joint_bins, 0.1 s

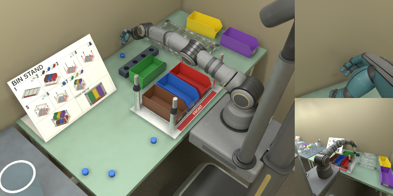R joints -5 70 -27 41 39 24 35, 777 -35 103, 41 42 -81, 71 -70 0, 43, tips 13 11 105, 18 67 106, 4 66 106. Torso joints 580. Base. Camera -201 884 1146, 44 -51 -74, -75 -66 1

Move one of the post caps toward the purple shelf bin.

128 131 129 126 128 126 128 135 128 128 128 128 128 128 128 128 128 128 128 128 128
